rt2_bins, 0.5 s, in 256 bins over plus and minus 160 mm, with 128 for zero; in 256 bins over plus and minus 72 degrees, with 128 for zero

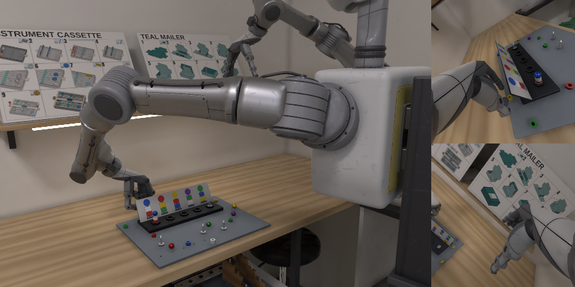R 545 -139 452, 0 0 -100, 100 0 0, 104, tips 9 -10 133, 25 112 135, 7 113 135, -11 113 131. L 661 226 44, -14 -1 -99, 8 100 -2, 11, tips 17 -32 122, 18 -70 124, 7 -47 80, -11 -44 71. Base. Camera -249 820 497, 67 -70 -23, -73 -69 -2

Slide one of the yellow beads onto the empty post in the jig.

0 128 128 128 128 128 128 0 128 128 128 128 128 128 128 128 128 128 128 128 126 128 108 128 128 128 230 128 128 128 128 128 128 128 128 128 128 128 128 128 128 128
